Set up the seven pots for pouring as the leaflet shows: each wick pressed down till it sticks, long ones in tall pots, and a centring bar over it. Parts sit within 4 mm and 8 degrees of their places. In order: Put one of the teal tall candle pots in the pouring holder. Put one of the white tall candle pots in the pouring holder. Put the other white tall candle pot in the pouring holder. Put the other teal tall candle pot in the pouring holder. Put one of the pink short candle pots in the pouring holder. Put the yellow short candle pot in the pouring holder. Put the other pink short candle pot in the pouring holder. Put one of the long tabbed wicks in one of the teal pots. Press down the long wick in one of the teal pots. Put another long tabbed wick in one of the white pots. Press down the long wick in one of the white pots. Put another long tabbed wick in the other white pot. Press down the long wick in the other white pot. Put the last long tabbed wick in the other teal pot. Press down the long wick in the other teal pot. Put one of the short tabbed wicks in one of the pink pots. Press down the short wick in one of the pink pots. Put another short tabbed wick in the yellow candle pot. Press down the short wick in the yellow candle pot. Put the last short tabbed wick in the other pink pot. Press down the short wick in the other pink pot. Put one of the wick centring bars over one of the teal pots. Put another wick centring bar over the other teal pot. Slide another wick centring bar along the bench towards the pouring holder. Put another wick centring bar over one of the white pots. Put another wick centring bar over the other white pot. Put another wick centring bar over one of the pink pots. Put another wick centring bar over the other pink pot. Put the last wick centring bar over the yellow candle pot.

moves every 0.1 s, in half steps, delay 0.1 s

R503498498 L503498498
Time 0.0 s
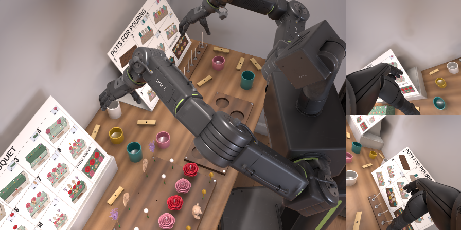C554 R513739517500600500400500498081t513490603i518589604m503590605r489590602l476588586e602730524 L455715418500600500600500502081t513510603i518411604m503410605r489410602l476412586e522670355

B500503495
B500512484
B499524468
B499535452
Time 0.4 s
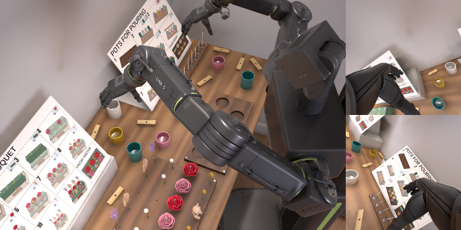C554 R518740517500600499400500503081t513490603i518589604m503590605r489590602l476588586e608729519 L456715421500600499600500497081t513510603i518411604m503410605r489410602l476412586e520669353

B500544440
B501550432
B501552429
B501551429
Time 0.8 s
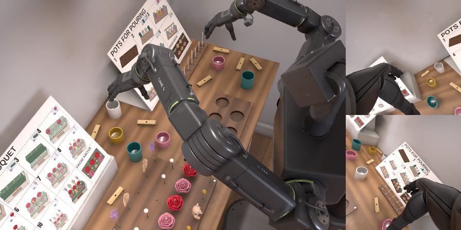C554 R542739508500600500402500522081t513490603i518589604m503590605r489590602l476588586e630729494 L463715426500600500598500478081t513510603i518411604m503410605r489410602l476412586e512670348

B501548434
R502500501 B500542443
B500532455
B500521470
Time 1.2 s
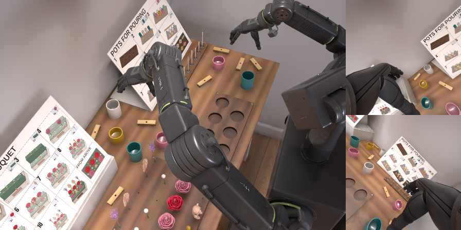C554 R560739498500600500408500538081t513490603i518589604m503590605r489590602l476588586e645730469 L469715430500600500592500462081t513510603i518411604m503410605r489410602l476412586e504670346

B500510486
hold
hold
hold
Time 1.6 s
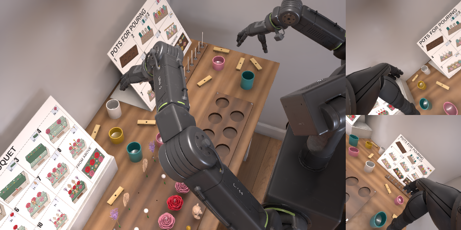C554 R563739497500600500409500540081t513490603i518589604m503590605r489590602l476588586e647730466 L470715432500600500591500460081t513510603i518411604m503410605r489410602l476412586e503670346

hold
hold
hold
L501500498
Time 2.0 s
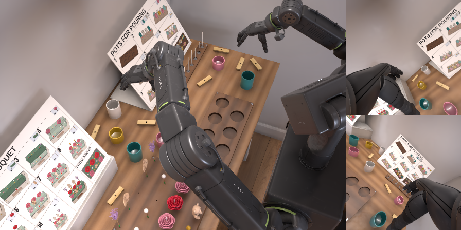C554 R563739496500600500409500540081t513490603i518589604m503590605r489590602l476588586e647729466 L470715431500600500592500460081t513510603i518411604m503410605r489410602l476412586e503670346

hold
hold
hold
hold
Rr500499500
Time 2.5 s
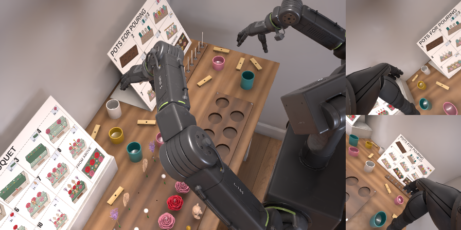C554 R563739497500600500409500540081t513490603i518589604m503590605r489590602l476588586e647730466 L470715431500600500591500460081t513510603i518411604m503410605r489410602l476412586e503670346

Ri501500500r500485501l500495502
Ri502500500m501500500r501459492l503472506
Rm502500500r502447467l506450491
Rr502461457l506451467
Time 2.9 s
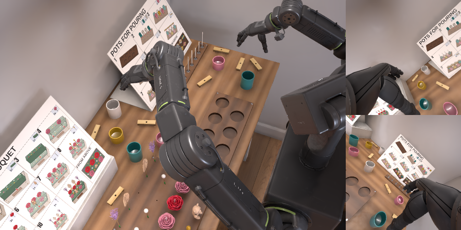C554 R563739497500600500409500540081t513490603i519589604m504590605r490562600l478572591e647730466 L470715431500600500591500460081t513510603i518411604m503410605r489410602l476412586e503670346

Rr501483465l502471461
Rr501497484l501493472
Rr500499494l501500491
Rr500500495l501501496
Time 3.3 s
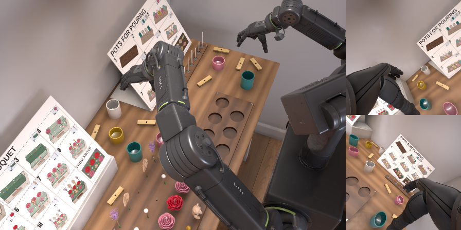C554 R563739497500600500409500540081t513489603i520589604m505590605r492534560l482532553e647730466 L470715431500600500591500460081t513510603i518411604m503410605r489410602l476412586e503670346

R500500496r500501497l500501498
R493502492499498502500r500500498l500501498
R482506487496494503500e492512507
R470510480495488506500e477520515
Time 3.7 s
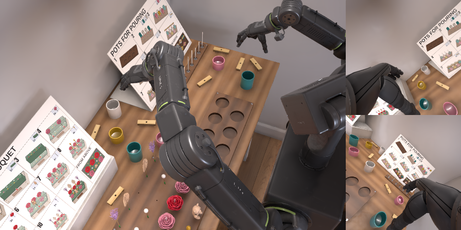C554 R562740496499600499408500539081t513489603i520589604m505590605r492534556l482533550e646730466 L470715431500600500591500460081t513510603i518411604m503410605r489410602l476412586e503670346

R458514472492484507500e473526518
R446514464491480509500e467530521
R436514454491474509500e457528528
R428512446491470509500e451526531
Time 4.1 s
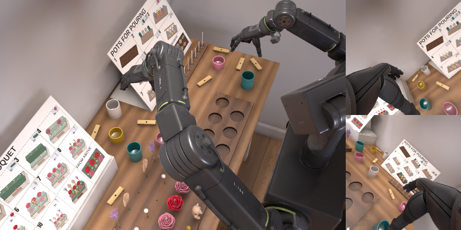C554 R555742492496600495405498531081t513489603i520589604m505590605r492534556l482533550e641734469 L470715431500600500591500460081t513510603i518411604m503410605r489410602l476412586e503669346

R423508439493468510500e441524533
R420502433494466508500e440516535
R422498427496464507500e436508535
R426494425499462506500e436498535
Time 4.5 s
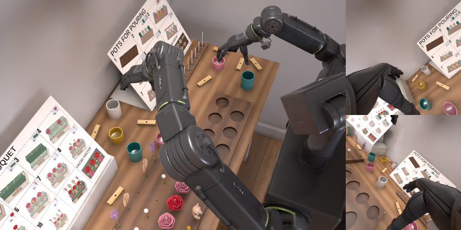C554 R542744482493599489401494513081t513489603i520589604m505590605r492534556l482533550e631737475 L470715431500600500591500460081t513510603i518411604m503410605r489410602l476412586e503669346

R435490425503464504500e436490533
R442488428505466503500e445480530
R452488436506468501500e446472527
R463488444507472499500e460468522
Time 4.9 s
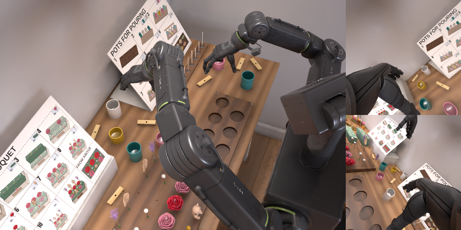C554 R531743470494599490401493492081t513489603i520589604m505590605r492534556l482533550e621734481 L470715431500600500591500460081t513510603i518411604m503410605r489410602l476412586e503670346

R473490451510476498500e469466518
R482492460511480496500e475464514
R489492468511484496500
R496494478508488497500e490468506
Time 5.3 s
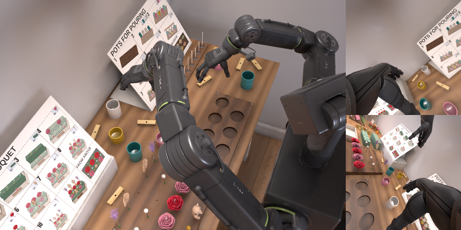C554 R526741462497600495403496478081t513489603i520589604m505590605r492534556l482533550e616728483 L470715431500600500591500460081t513510603i518411604m503410605r489410602l476412586e503670346

R499496484506492496500e491472504
R501498489506494496500e498476504
R504498493e502480501
R504498496504498497500e504486502
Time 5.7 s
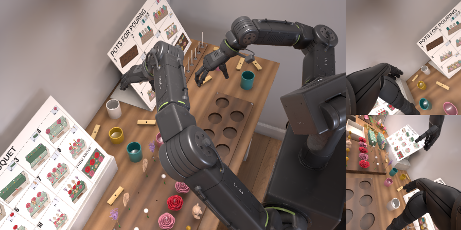C554 R526741460499600499404499473081t513489603i520589604m505590605r492534556l482533550e616723484 L470715431500600500591500460081t513510603i518411604m503410605r489410602l476412586e503669346

R504498496e500492500
hold
hold
hold
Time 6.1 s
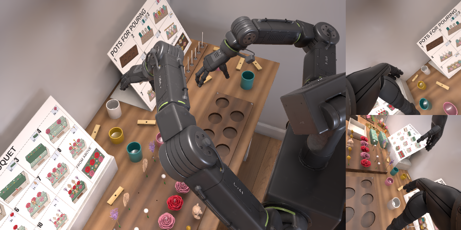C554 R526741460500600500404500473081t513489603i520589604m505590605r492534556l482533550e616722484 L470715431500600500591500460081t513510603i518411604m503410605r489410602l476412586e503669346

hold
hold
R503496495
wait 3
R507500504t500501500i500497501m500499500
R516504513t500506501i500492501m500493500
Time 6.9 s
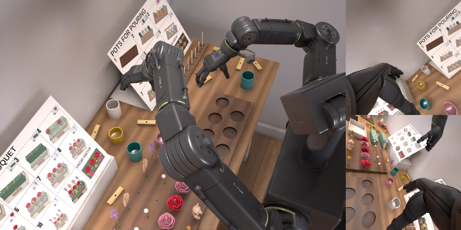C554 R526741460500600500404500472081t513489603i520589604m505590605r492534556l482533550e616721484 L470715431500600500591500460081t513510603i518411604m503410605r489410602l476412586e503669346

R533520532500498500500t500510501m500490500e572392467
R551540550m500495500e585374451
R567556567502500501500i500497500m500495500
R573564577t500508501i500496500m500496500r500500499
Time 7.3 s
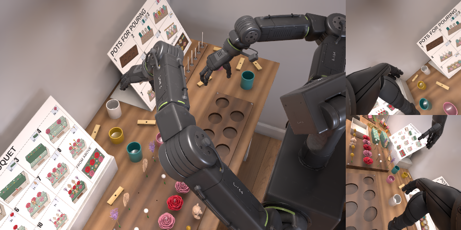C554 R532745466501600499404500471070t513499604i520581605m505582605r492534556l482533550e629703477 L470715431500600500591500460081t513510603i518411604m503410605r489410602l476412586e503669346

R578568581t499500500i500498500m500498500
R578570581t500499500
R578572581i500501500
R577572579
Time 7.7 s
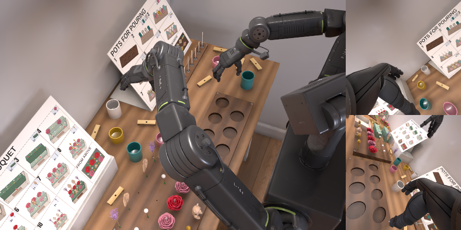C554 R546758481499600500404499472066t513500605i520578605m505579605r492533555l482533550e637698471 L470715431500600500591500460081t513510603i518411604m503410605r489410602l476412586e503669346

R578572577
R578570577
R574568575
R568564570
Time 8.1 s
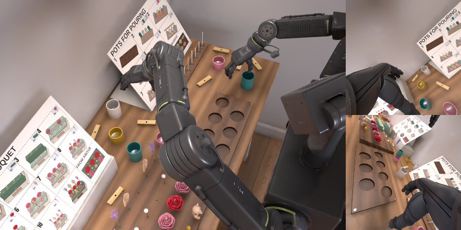C554 R557769493499600500404499472067t513500605i520579605m505579605r492533555l482533550e640701469 L470715431500600500591500460081t513510603i518411604m503410605r489410602l476412586e503669346

R552554553
R533540532
R516522513
R507510504
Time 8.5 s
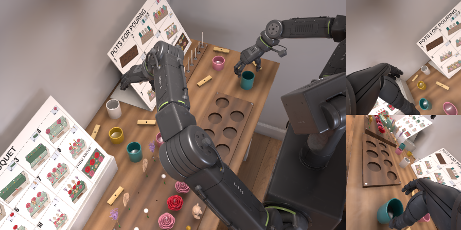C554 R565778502500600500404500472067t513500605i520579605m505579605r492533555l482533550e640704470 L470715431500600500591500460081t513510603i518411604m503410605r489410602l476412586e503669346

hold
hold
hold
R499508497500502500500
R499520497
